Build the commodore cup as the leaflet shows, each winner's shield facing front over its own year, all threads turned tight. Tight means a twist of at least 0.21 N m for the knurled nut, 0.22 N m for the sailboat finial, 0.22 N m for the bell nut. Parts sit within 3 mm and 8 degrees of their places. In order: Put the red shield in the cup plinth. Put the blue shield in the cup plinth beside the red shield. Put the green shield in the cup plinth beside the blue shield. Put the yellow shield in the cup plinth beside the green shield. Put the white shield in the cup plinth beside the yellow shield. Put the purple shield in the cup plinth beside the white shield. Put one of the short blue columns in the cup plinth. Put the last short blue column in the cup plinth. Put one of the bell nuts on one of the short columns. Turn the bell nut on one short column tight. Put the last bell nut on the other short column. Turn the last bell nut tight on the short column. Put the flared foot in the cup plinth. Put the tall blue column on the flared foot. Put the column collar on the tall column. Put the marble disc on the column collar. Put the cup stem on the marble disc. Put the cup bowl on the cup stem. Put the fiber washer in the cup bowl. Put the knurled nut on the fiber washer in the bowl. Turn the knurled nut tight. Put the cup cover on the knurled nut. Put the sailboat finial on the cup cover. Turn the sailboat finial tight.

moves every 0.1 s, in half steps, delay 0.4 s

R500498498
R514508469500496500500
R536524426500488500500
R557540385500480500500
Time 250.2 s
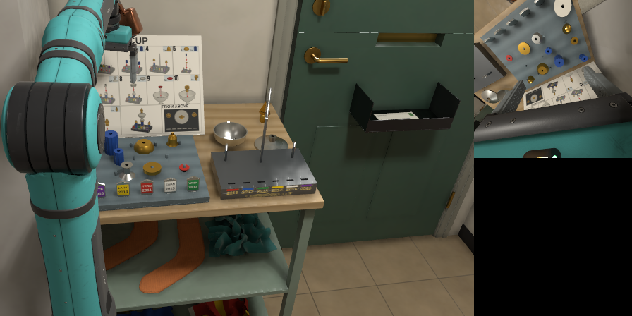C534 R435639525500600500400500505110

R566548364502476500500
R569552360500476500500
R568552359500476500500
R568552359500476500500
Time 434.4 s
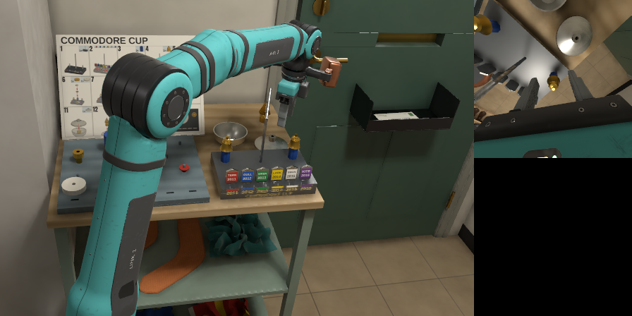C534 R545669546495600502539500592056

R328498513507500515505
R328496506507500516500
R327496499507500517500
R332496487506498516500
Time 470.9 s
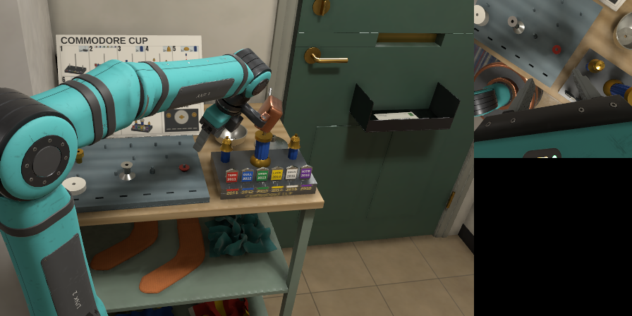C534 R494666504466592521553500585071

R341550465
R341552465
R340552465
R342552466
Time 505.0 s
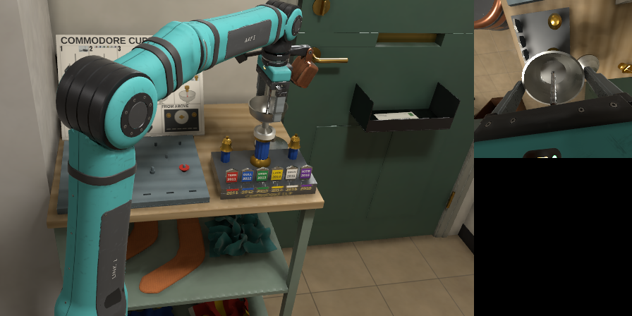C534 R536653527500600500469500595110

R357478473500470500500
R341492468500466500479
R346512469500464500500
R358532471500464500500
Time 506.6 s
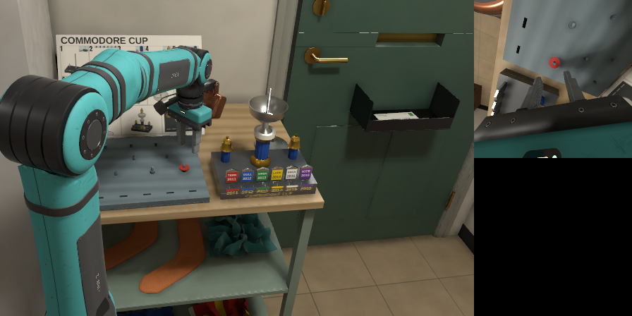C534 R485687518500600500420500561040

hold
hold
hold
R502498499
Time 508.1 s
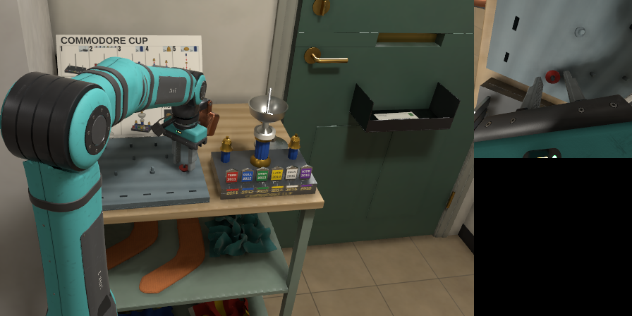C534 R484697518500600500418500557040

hold
hold
hold
hold
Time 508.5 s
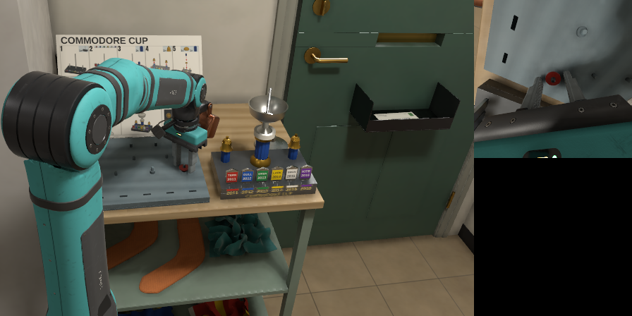C534 R484697518500600500418500557028

hold
R502462499
R504424499500496500500
R524380503503486500500
R541360506500474500500
R559348509500466500500
R566344512500462500500
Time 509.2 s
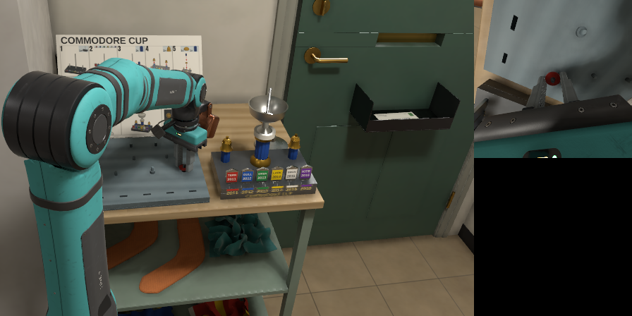C534 R484695518500600500418500557027

R569342510500460500500
R570340511500460500500
R569342511499460498500
R573348511499460498500
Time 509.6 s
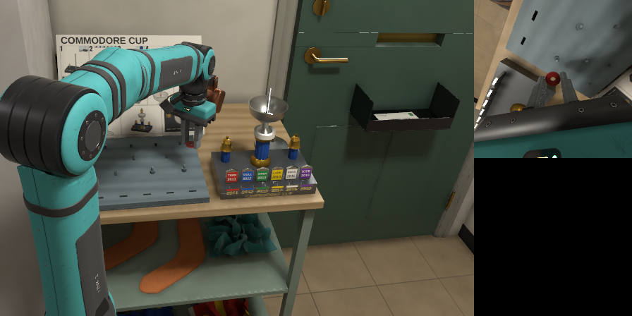C534 R490673519500600500411500545027

R585368514498460499500
R604394517498460500500
R625432523498460500500
R639464525500460500500
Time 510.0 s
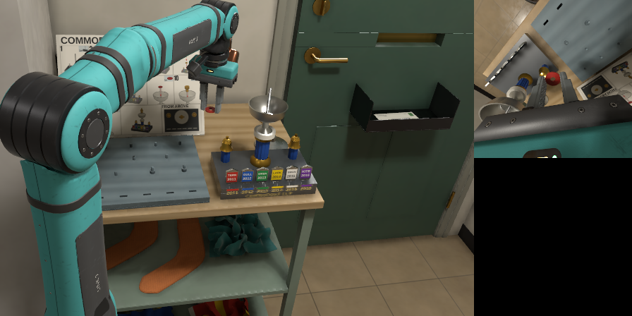C534 R502647521500600501403500524027

R627496523500466498500
R602514516500474498500
R560516508
R528510503
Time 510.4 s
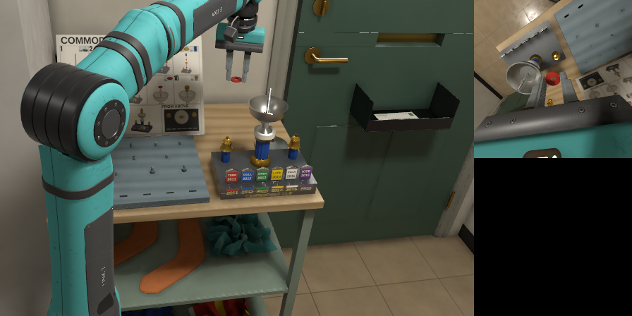C534 R519630524499600500400499501027

hold
hold
hold
hold
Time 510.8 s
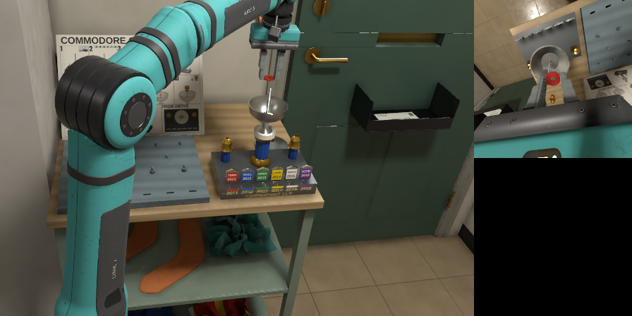C534 R535632527500600500401500487027

R498512500
R498526500
R498532500
R498528500
R498520498
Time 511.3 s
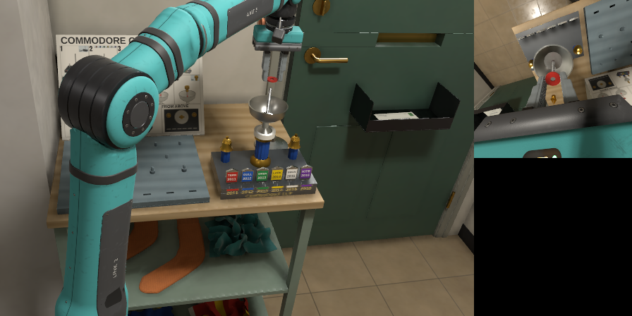C534 R536632527500600500401500487027

R498516498
R498510498
hold
hold
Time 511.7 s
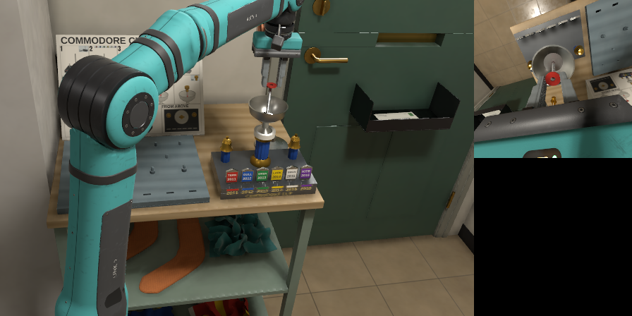C534 R536637528500600500401500487027

hold
hold
hold
R496496497
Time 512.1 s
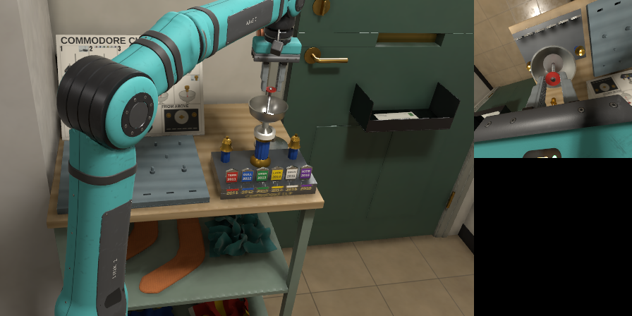C534 R536639528500600500401500487027

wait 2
R496528497
R496558497
R498580498
R498580500
R498568498
R498554498
R498536498
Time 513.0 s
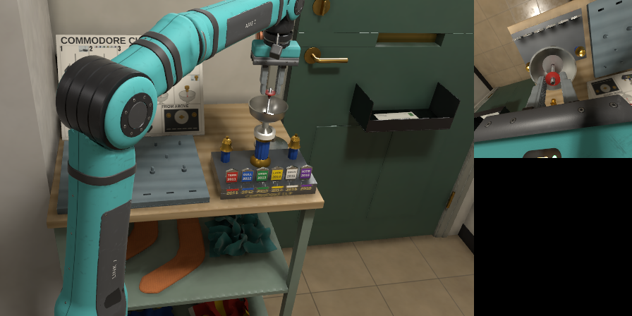C534 R535645527500600500401500487027

R498522498
hold
hold
hold
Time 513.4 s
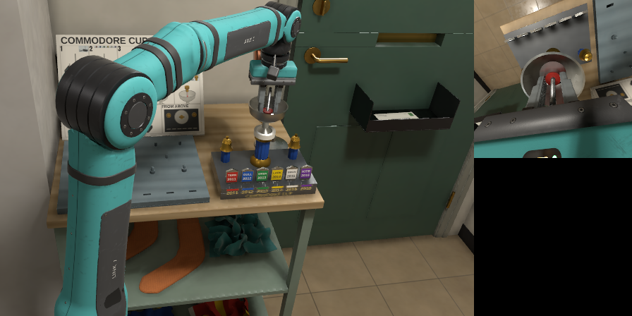C534 R536657528500600500401500487027

hold
R498498500500500500510
R498498500500500500506
hold
hold
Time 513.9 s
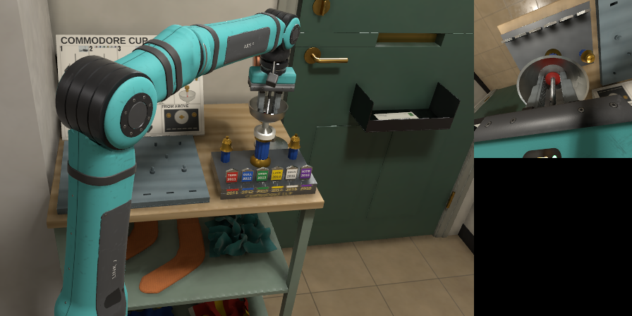C534 R536659527500600500401500487027

R496482497
R496454497
R487428506500498500500
R473412523
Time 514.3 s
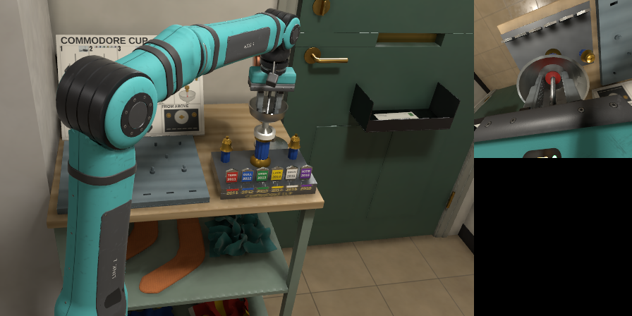C534 R536659528500600500401500487033

R443426549500496500503
R413452575500496500500
R384478578500494500504
R363492564
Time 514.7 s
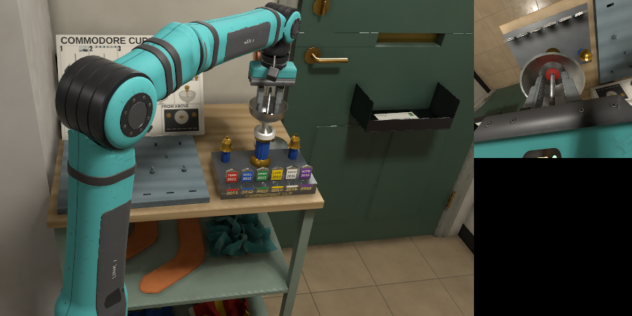C534 R535652528500600500401500486033

R349496535500496500500
R339496508502496500500
R341496481502494500503
R348498453
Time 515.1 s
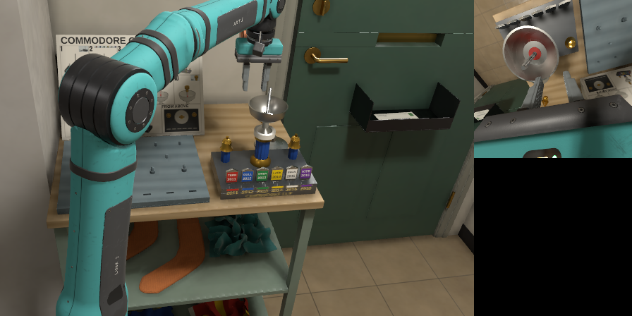C534 R521644540500600500401500484038

R361500425502496502500
R374506404500496502500
R380520405500496502500
R377540422500494502500
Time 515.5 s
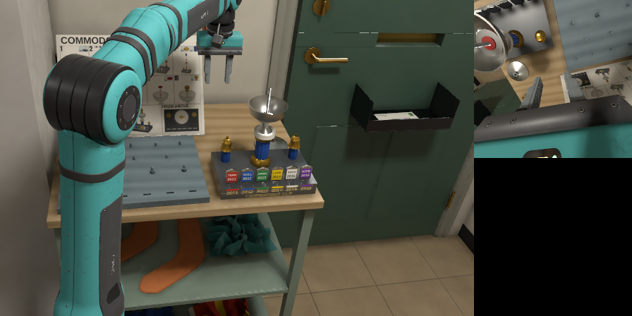C534 R495644541501600500402501481041

R372562446
R366578468500496502500
R361588480500496500500
R360592486500496500500
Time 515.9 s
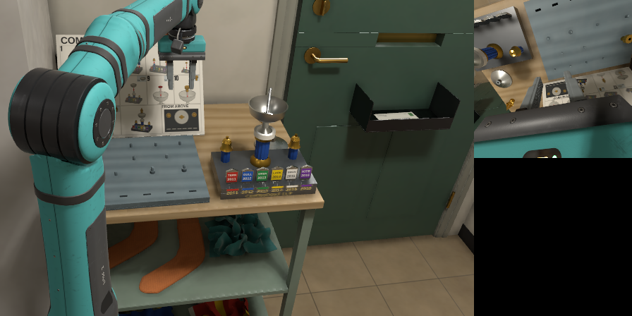C534 R474646528501600500402501479041

R359594487501494502500
R359594486
R359594487501496502500
R360594488501496502500
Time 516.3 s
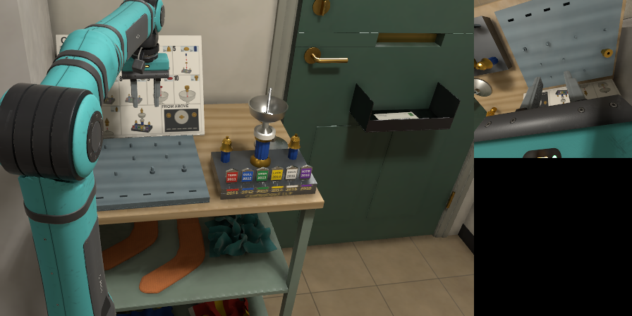C534 R452659523501600500403501476041

R375590489
R401584491499496502500
R434564492
R466540494
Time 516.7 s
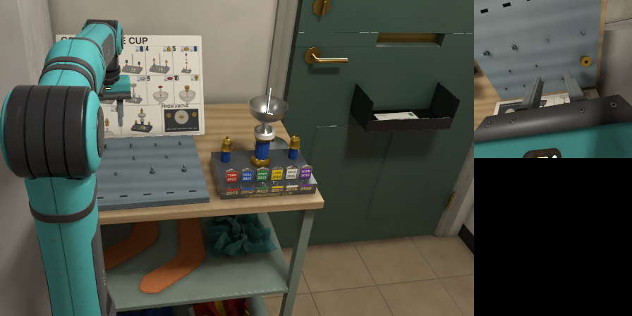C534 R429674521501600500404501474041

R487516496
hold
hold
hold
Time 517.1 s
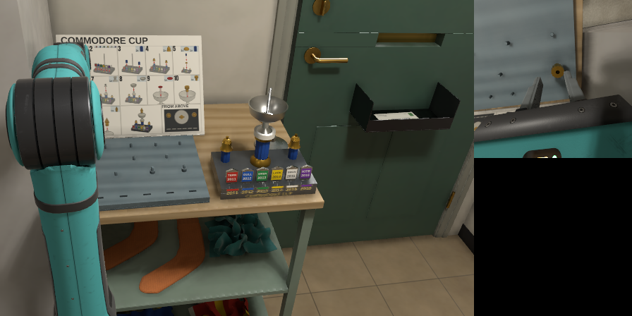C534 R413687520501600500404501472041

hold
hold
R502498499
R504498499
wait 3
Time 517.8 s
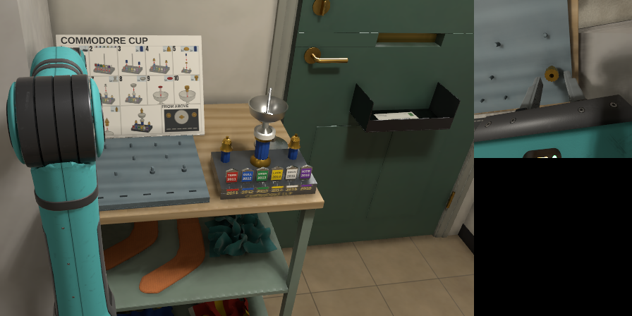C534 R412689520500600500404500472041

R501518496
R503536497
R503538497
R503524497
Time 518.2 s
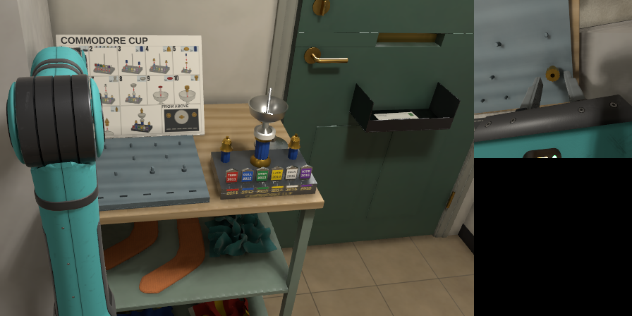C534 R412689520500600500404500472041

hold
hold
R501498498
R500498500502500501460
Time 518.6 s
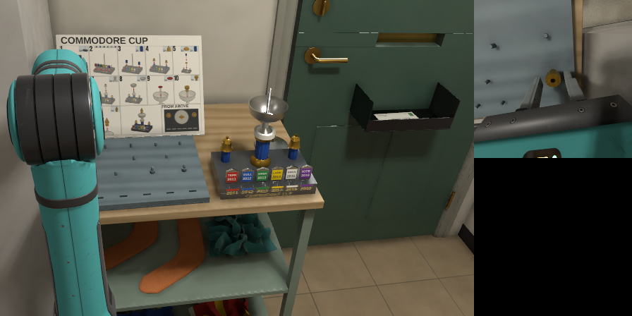C534 R413694519500600500404500472041

hold
R501498498
R501498498500500500500
hold
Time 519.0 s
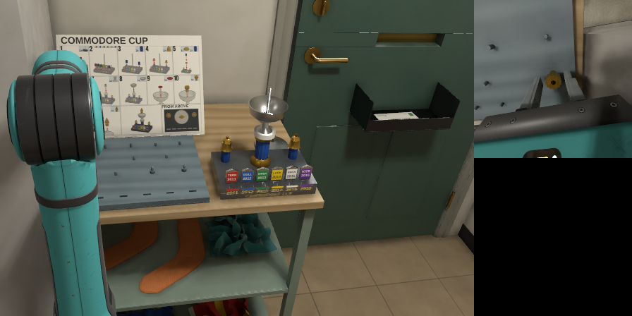C534 R413695519500600500404500472035

hold
R502464499
R507432498500496500500
R534402499500482500500
R566392503500466500500
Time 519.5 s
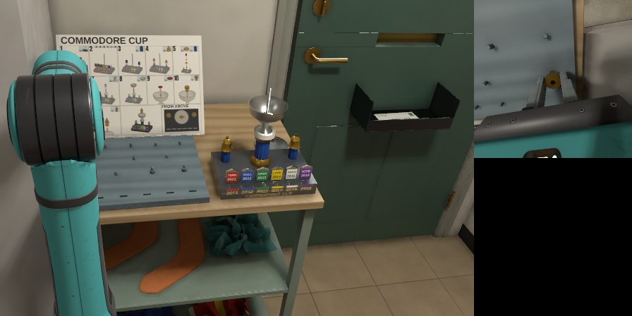C534 R413695519500600500404500472027

R593388505500454500500
R607386505500446500500
R613386504501442498500
R614388505501440498500
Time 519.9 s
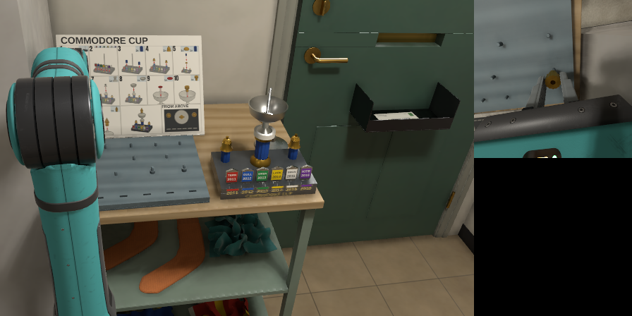C534 R415684519500600500406500467027

R615388506499442497500
R614388506500442497500
R615388506499442499500
R616388505499440498500
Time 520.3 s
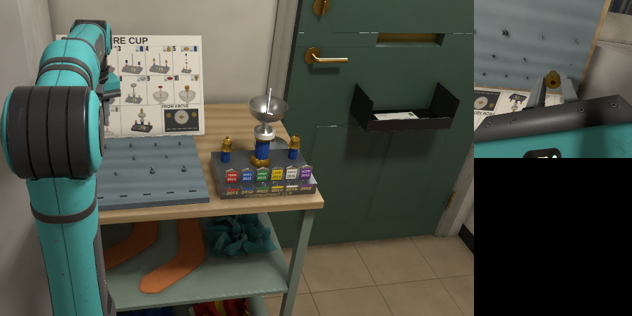C534 R432666521499600500420500440027

R615390505499440498500
R618394505499440498500
R622406507499442498500
R630422507499442498500
